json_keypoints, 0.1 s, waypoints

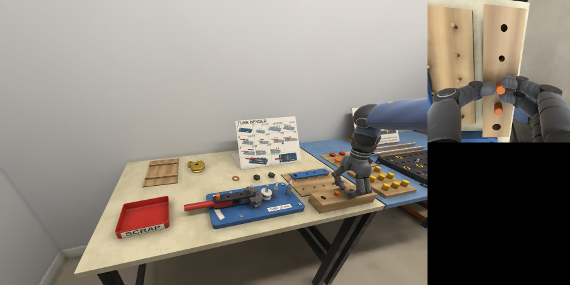R 832 -414 62, -6 -3 -100, -89 -46 6, 5, tips 0 -15 158, 15 12 159, -15 12 160. Base. Camera 146 17 585, 86 24 -44, 26 -97 -1
{"arm": {"points": [838.8, -410.8, 181.9, 843.1, -408.3, 61.4, 821.1, -419.7, 62.9], "thumb": [0.0, -15.4, 158.2], "index": [15.2, 12.0, 159.4], "middle": [-15.2, 11.9, 159.7]}, "base": [0.0, 0.0, 0.000]}

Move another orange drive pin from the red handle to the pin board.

{"arm": {"points": [838.5, -411.3, 178.4, 841.0, -409.6, 58.0, 823.2, -418.6, 59.2], "thumb": [0.0, -12.7, 156.6], "index": [15.2, 9.0, 158.5], "middle": [-15.2, 8.8, 158.5]}, "base": [0.2, -0.3, 0.000]}
